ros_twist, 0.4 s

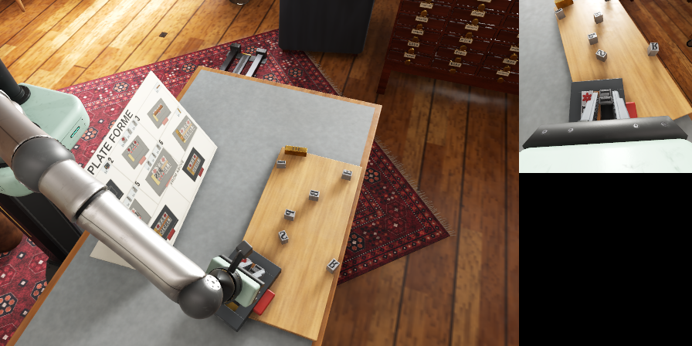R 752 -106 69, 19 62 -76, 96 -30 0, 25. Base. Camera 903 -435 927, -21 56 -80, 95 32 -3

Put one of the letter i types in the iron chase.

twist: {linear: {x: -0.006, y: 0.002, z: -0.008}, angular: {x: 0.00, y: 0.00, z: 0.00}}
gripper: {position: 0.020}
cmd_vel: {linear: {x: 0.000, y: 0.000}, angular: {z: 0.000}}
